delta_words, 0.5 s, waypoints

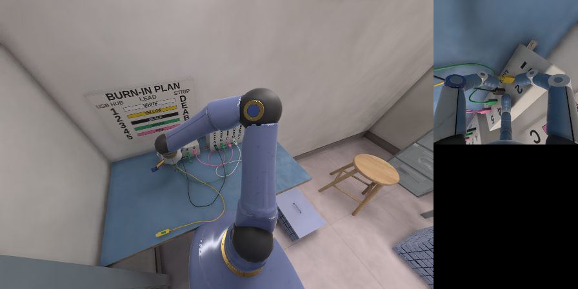R -217 582 447, -17 88 43, -33 -47 82, 33, tips 0 -20 131, 22 13 133, -24 15 132. Base. Camera 1419, 0 73 69, 100 0 0

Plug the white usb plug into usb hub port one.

R right 20 up 45 near 30 tipnear 9 tipright 3 close 3t500498502i498499500m503497501 B500500500
